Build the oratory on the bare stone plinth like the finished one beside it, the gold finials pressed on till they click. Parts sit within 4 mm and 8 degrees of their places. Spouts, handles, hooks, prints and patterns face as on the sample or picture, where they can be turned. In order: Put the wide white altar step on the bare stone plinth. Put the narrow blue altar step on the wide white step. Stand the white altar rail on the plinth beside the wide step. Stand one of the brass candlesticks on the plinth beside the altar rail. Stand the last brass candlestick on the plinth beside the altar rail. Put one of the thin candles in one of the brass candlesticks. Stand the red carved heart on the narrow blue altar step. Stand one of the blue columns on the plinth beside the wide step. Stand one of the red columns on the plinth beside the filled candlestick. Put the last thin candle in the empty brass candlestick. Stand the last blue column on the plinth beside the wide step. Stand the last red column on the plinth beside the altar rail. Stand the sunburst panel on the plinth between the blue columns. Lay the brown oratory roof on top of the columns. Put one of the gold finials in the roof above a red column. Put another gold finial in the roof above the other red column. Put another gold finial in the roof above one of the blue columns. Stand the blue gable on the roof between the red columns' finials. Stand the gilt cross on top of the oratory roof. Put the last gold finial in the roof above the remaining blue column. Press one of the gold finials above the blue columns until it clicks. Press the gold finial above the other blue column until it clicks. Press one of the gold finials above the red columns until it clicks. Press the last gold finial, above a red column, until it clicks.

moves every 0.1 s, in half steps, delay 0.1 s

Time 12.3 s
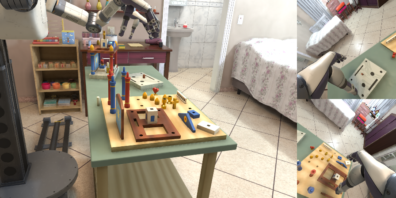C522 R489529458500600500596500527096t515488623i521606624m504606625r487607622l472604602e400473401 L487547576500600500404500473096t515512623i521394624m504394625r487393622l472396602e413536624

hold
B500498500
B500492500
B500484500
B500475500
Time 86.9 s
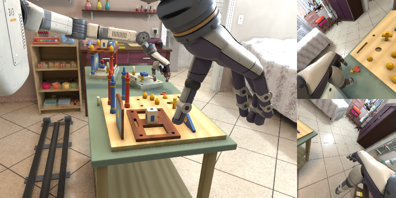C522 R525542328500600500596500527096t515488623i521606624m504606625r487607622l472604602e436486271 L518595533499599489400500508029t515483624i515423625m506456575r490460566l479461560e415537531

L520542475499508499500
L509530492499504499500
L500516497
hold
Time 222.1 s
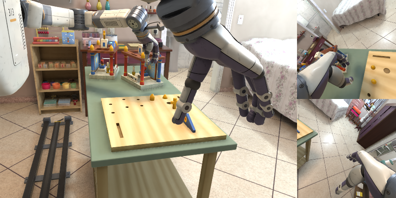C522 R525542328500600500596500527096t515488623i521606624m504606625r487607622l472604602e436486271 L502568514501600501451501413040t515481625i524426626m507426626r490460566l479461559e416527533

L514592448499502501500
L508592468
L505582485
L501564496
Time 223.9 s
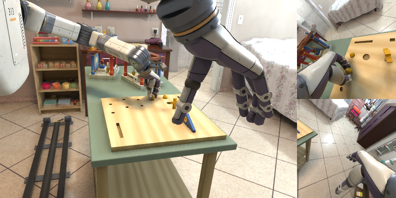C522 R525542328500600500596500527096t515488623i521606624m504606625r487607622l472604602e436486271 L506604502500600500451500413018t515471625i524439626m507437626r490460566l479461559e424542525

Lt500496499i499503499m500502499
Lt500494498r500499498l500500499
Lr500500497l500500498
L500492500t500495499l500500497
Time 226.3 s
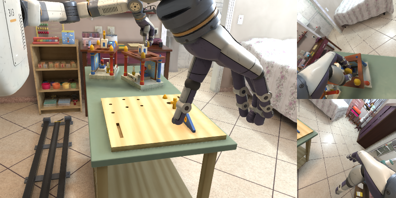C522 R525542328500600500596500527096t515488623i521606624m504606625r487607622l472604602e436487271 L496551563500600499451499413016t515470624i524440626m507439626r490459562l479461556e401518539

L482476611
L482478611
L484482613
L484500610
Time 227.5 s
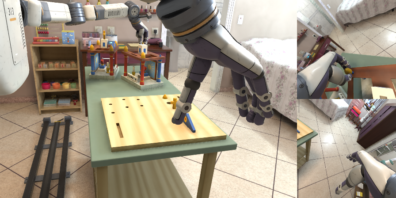C522 R525542328500600500596500527096t515488623i521606624m504606625r487607622l472604602e436486271 L489562605500600500451500413016t515470624i524440626m507439626r490459562l479461556e409520536

hold
hold
L500502497500500497500
L501506496501500496500
L500508497
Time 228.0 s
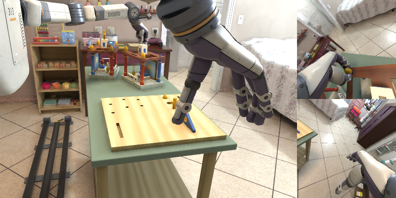C522 R525542328500600500596500527096t515488623i521606624m504606625r487607622l472604602e436486271 L489562605501600500451501413016t515470624i524440626m507439626r490459562l479461556e407521537

L501506499501500499500
L500504500
L500506500
L500508500
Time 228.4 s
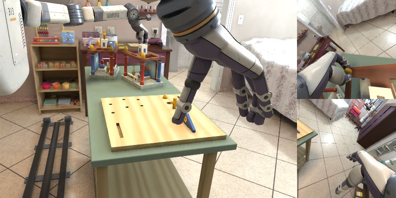C522 R525542328500600500596500527096t515488623i521606624m504606625r487607622l472604602e436486271 L489564605502600501451502413016t515470624i524440626m507439626r490459562l479461556e407522537

L500510500
L500510500
L500510500
hold
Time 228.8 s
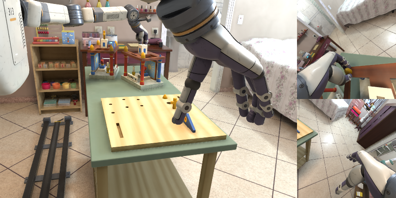C522 R525542328500600500596500527096t515488623i521606624m504606625r487607622l472604602e436486271 L489566605502600501451502413016t515470624i524440626m507439626r490459562l479461556e407522537

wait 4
Lt500498500i500502500
Lt500501500i500501500m500501500
Lt500502500i500498500m500498500
Lt500504500i500495500m500495500
Lt500509500i500487500m500489500r500500501l500500501
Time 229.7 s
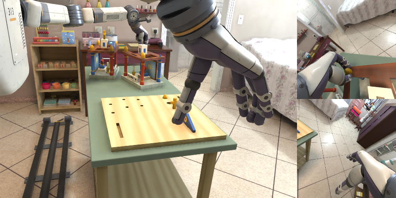C522 R525542328500600500596500527096t515488623i521606624m504606625r487607622l472604602e436486271 L489566605502600501451502413019t515472625i524439626m507438626r490459562l479461556e407523537

Lt500506500i500489499r500500502l500500502
Li500494499m500495500
Lr500500502l500500502
Lt500499500r500500502
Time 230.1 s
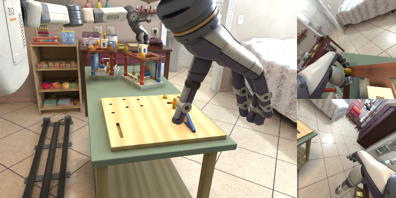C522 R525542328500600500596500527096t515488623i521606624m504606625r487607622l472604602e436486271 L489566605502600501451502413035t515478625i524428625m507428626r490459565l478461559e407523537

Ll501500501
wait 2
L500490500
L500474500
L500450500
L501430496
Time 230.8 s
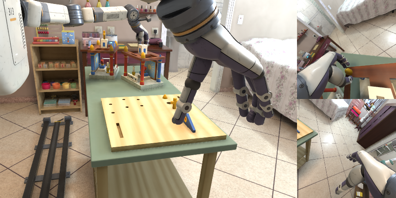C522 R525542329500600500596500527096t515488623i521606624m504606625r487607622l472604602e436486271 L489563605502600501451502413035t515478625i524428625m507428626r490459566l479461559e407521537

L508418476500504500500
L517422445500508500500
L526444417500512500500e477484508
L532478400500514500500e479494507
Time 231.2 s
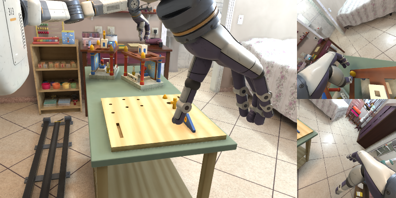C522 R525542328500600500596500527096t515488623i521606624m504606625r487607622l472604602e436486271 L491548598503600501448502414035t515478625i524428625m507428626r490459566l479461559e405517538

L534506392499516501500
L535522389499516501500
L535530389499516501500
L534530392499516501500
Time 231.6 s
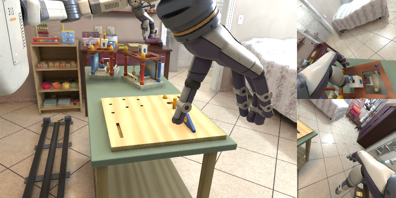C522 R525542328500600500596500527096t515488623i521606624m504606625r487607622l472604602e436486271 L497548579502600501441502420035t515478625i524428625m507428626r490459566l479461559e402518538

L534530392499516501500
L534530392499516501500e510508496
L535532389499516501500e517504495
L534530392499516499500e521508493
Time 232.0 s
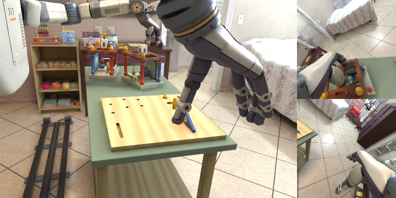C522 R525542328500600500596500527096t515488623i521606624m504606625r487607622l472604602e436486271 L505555555501600501431502427035t515478625i524428625m507428626r490459566l479461559e405520537

L534530392499516499500
L534530392499516501500
L533530393499516501500
L534528392499516501500
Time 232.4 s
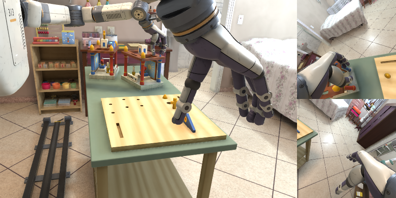C522 R525542328500600500596500527096t515488623i521606624m504606625r487607622l472604602e436486271 L511560535502600500425501434035t515478625i524428625m507428626r490459566l479461559e410523536

L534530392500516500500
L535530389500516500500e554514473
L533530390500516500500e553510471
L533530393500516500500
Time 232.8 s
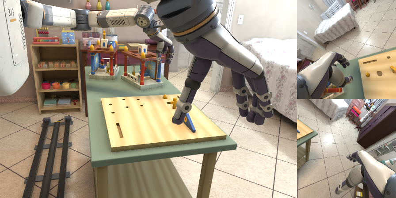C522 R525542328500600500596500527096t515488623i521606624m504606625r487607622l472604602e436486271 L518566514501600500418501443035t515478625i524428625m507428626r490459566l479461559e419526531

L533530393500516500500
L533530390499516501500
L534530392499516501500
L536530390500516500500e559516449
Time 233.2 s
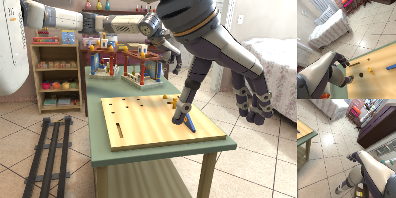C522 R525542329500600500596500527096t515488623i521606624m504606625r487607622l472604602e436486271 L525573489501600500411500454035t515478625i524428625m507428626r490459566l479461559e434531521

L533530393500514500500e559510446
L533530390500516500500e559510440
L533532393500516500500
L533536396500516500500
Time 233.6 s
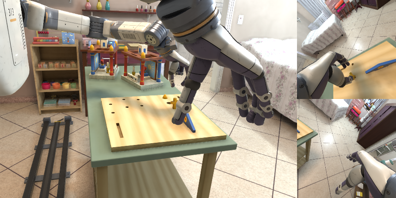C522 R525542328500600500596500527096t515488623i521606624m504606625r487607622l472604602e436486271 L532579467500600500407500464035t515478625i524428625m507428626r490459566l479461559e445533510

L529542406500512500500
L524548421500510500500
L517548445499508499500
L508544473
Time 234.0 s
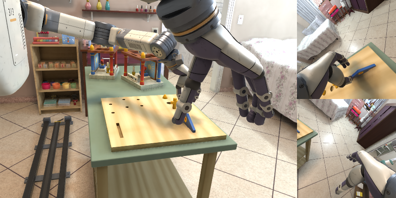C522 R525542328500600500596500527096t515488623i521606624m504606625r487607622l472604602e436486271 L537586451500600500404500471035t515478625i524428625m507428626r490459566l479461559e451537500

L503532492e500512492
L500516500e501498499
Le501494501
hold
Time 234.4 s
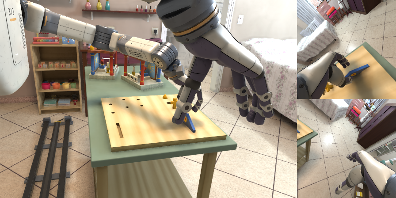C522 R525542329500600500596500527096t515488623i521606624m504606625r487607622l472604602e436486271 L538593447500600499404500473035t515478625i524428625m507428626r490459566l479461559e452540497

hold
L501508501501500501500t500494500i500505500m499506500
L501518501503500500500
L500526500t500494500i500505500m500506500
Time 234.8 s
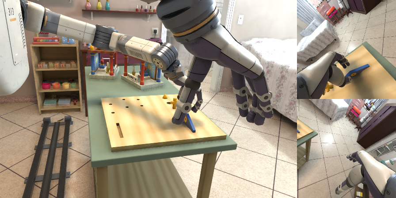C522 R525542328500600500596500527096t515488623i521606624m504606625r487607622l472604602e436486271 L538594448500600500404500473029t515475625i524430625m506431626r490459566l479461559e452540497

L500528500t500495500i500505500m500506500
L500524500t500495500i500505500m500506500
L500516500t500495500i500505500m500506500
L500508500t500495500i500505500m500506500
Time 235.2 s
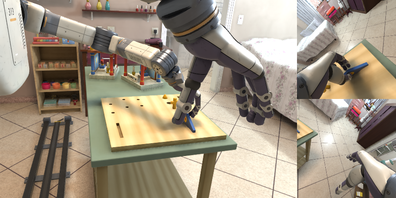C522 R525542328500600500596500527096t515488623i521606624m504606625r487607622l472604602e436486271 L538599448500600501404500473016t515469625i524437625m506439626r490459566l479461559e452542496

L500504500t500495500i500505500m500506500
Lt500495500i500505500m500506500
Lt500499499i499506500m500501499
Lt500500499i499506500
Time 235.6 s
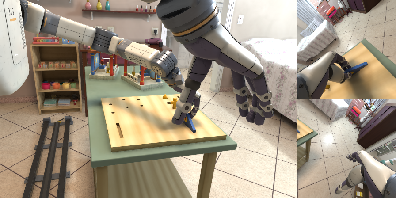C522 R525542328500600500596500527096t515488623i521606624m504606625r487607622l472604602e436486271 L538599448500600501404500473007t515465625i524442626m506443627r490459566l479461559e452543496

Lt500495498i499501499m500504498
Lt501491498i500501499m500505499r500500499l500500499
Lr500500497l500500498
Ll500500497
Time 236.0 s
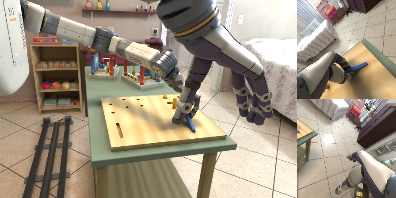C522 R525542328500600500596500527096t515488623i521606624m504606625r487607622l472604602e436486271 L538599448500600501404500473007t515465625i524443626m507444626r490459565l479461558e452543496

L500496500i499502499r500500497
L500492500
L500482500
L500472500
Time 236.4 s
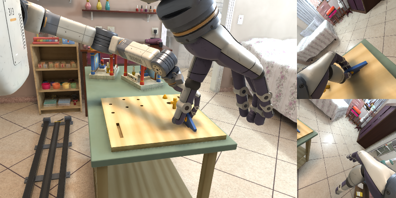C522 R525542328500600500596500527096t515488623i521606624m504606625r487607622l472604602e436486271 L538598448500600501404500473007t515465625i524443626m507444626r490459562l478461556e452542496

L499456504500498500500t500493498m499505497r500499499l500499499
L496438510
L490424527500498500500
L478418546500498500500e482458548
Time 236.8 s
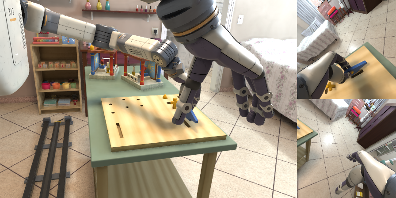C522 R525542328500600500596500527096t515488623i521606624m504606625r487607622l472604602e436486271 L537587450500600501404500472006t515465625i524443626m506444626r490459561l478460555e452538499

L468422567501494499500e468460562
L459432581501494499500e455468568
L455444591499494499500e446474571
L453452595499494499500e436478572
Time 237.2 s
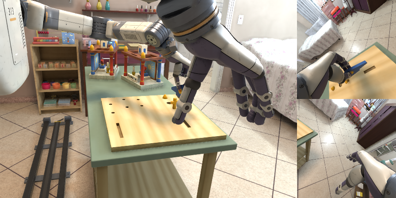C522 R525542328500600500596500527096t515488623i521606624m504606625r487607622l472604602e436486271 L531574463501600501405502469006t515465625i523443626m506444626r490459561l478460555e446532509

L452458597501492499500e432480568
L452460597501492499500e431480561
L453462595501492499500t499493498i500503499e430478557
L454462597501492499500
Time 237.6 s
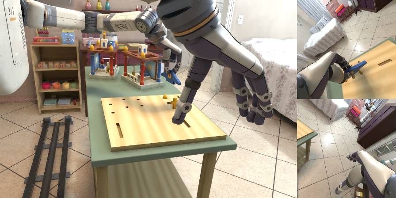C522 R525542328500600500596500527096t515488623i521606624m504606625r487607622l472604602e436486271 L521566482503600501407503464006t515465625i524443626m506444626r490459561l478460555e433528523

L453460598501492499500
L452462597501494499500
L452460597501494499500
L452462597501492499500
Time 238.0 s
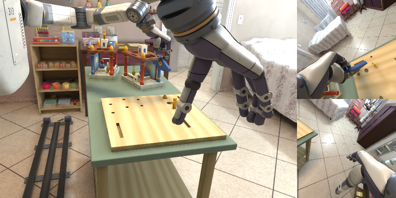C522 R525542328500600500596500527096t515488623i521606624m504606625r487607622l472604602e436486271 L511557504505600503409505459006t515465625i524443625m506444626r490459561l478460555e414523534

L453460598501492499500
L453462598501492499500e426476524
L453460598501494499500
L452460597501494499500
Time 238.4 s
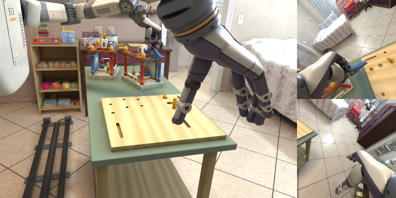C522 R525542328500600500596500527096t515488623i521606624m504606625r487607622l472604602e436486271 L501549523505600504411507454006t515465625i524443625m506444626r490459561l478460555e400519539

L452460597500492497500
L452460597500492497500
L452462597501492499500
L453462598501492499500
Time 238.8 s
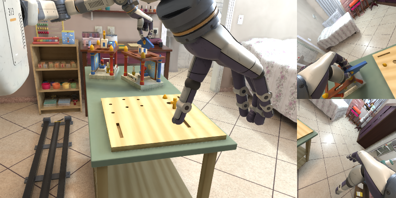C522 R525542328500600500596500527096t515488623i521606624m504606625r487607622l472604602e436486271 L491541543507600504414508450006t515465625i524443625m506444626r490459561l478460555e387517541

L453468598501492499500
L452480600503492497500
L454508594503494497500
L462544579501494499500
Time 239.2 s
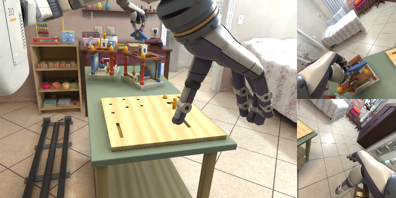C522 R525542328500600500596500527096t515488623i521606624m504606625r487607622l472604602e436486271 L482537563508599506417510446006t515465625i524443625m506444626r490459561l478460555e378516541

L474572553
L487580527
L496572507
L501556499
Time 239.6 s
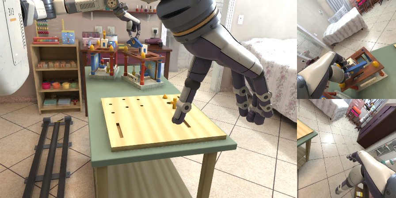C522 R525542329500600500596500527096t515488623i521606624m504606625r487607622l472604602e436486271 L478550570508599506418510444006t515465625i524443625m506444626r490459561l478460555e373517540

L500536497
L500516500
L500504500
hold
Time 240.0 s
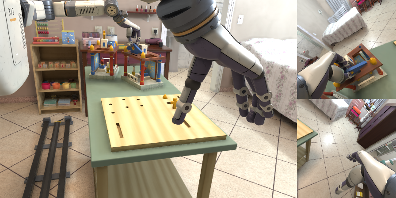C522 R525542328500600500596500527096t515488623i521606624m504606625r487607622l472604602e436486271 L478557570508599506418511444006t515465625i524443625m506444626r490459561l478460555e372518540

hold
L500502500499504501500
L497506500499510501500
L499506501499510501500
L497504500499506501500
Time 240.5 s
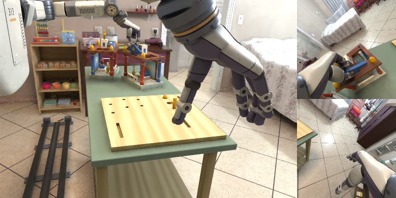C522 R525542328500600500596500527096t515488623i521606624m504606625r487607622l472604602e436486271 L478557570508600505415509448006t515465625i524443625m506444626r490459561l478460555e372518540

L500504500
L500506500500502500500
L500506500
L500506500
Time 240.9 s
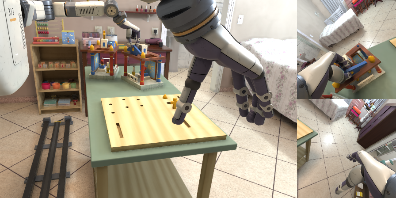C522 R525542328500600500596500527096t515488623i521606624m504606625r487607622l472604602e436486271 L478558570508600505414509450006t515465625i524443625m506444626r490459561l478460555e372518540

L500508500
L500508500
hold
hold
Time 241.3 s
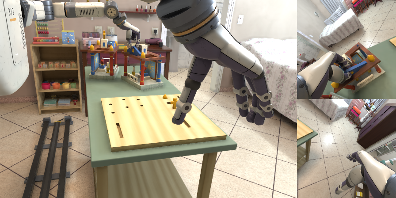C522 R525542328500600500596500527096t515488623i521606624m504606625r487607622l472604602e436486271 L478560570508600505414509450006t515465625i524443625m506444626r490459561l478460555e372518540

L500500500
hold
hold
L500506500501500496500
L499512499503500494500
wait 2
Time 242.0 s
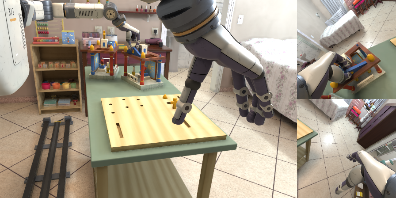C522 R525542328500600500596500527096t515488623i521606624m504606625r487607622l472604602e436486271 L478561570510599506414512450006t515465625i524443625m506444625r490459561l478460555e370518540

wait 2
Lt500497499i500501499m500503499
Lt501500500i500499500m500500501
Lt500502500i500498500m500498500
Lt500504500i500496500m500496500
L500502500501500499500t500510500i500490500m500488499r500500501l500500501
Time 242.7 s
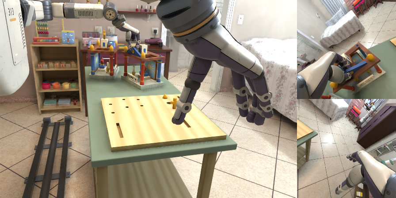C522 R525542328500600500596500527096t515488623i521606624m504606625r487607622l472604602e436486271 L478561570510599506414512450010t515467625i524441625m506443626r490459561l478460555e370518540

Lt500510499i500490500m500487499r500500502l501501502
Lt500507499m500491499l501501503
Lt500502500m500496500r500500502l501501503
Lr500500502l500500502
